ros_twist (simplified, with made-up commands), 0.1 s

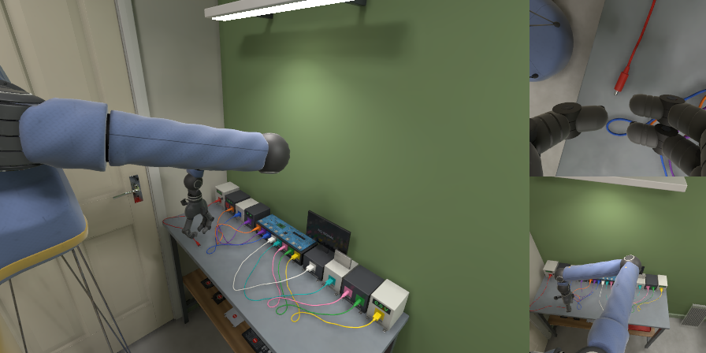R 588 -10 77, 0 0 -100, 99 13 0, 19, tips 0 -21 159, 15 20 160, -15 20 160. Base. Camera 37 -882 814, 69 60 -41, 66 -75 1

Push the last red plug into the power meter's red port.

twist: {linear: {x: 0.007, y: 0.048, z: -0.083}, angular: {x: 0.04, y: -0.02, z: -0.36}}
gripper: {position: 0.018}
thumb: {thumb_x: 0.000, thumb_y: 0.000, thumb_z: 0.000}
index: {index_x: 0.000, index_y: 0.000, index_z: 0.000}
middle: {middle_x: 0.000, middle_y: 0.000, middle_z: 0.000}
cmd_vel: {linear: {x: 0.000, y: 0.000}, angular: {z: 0.00}}
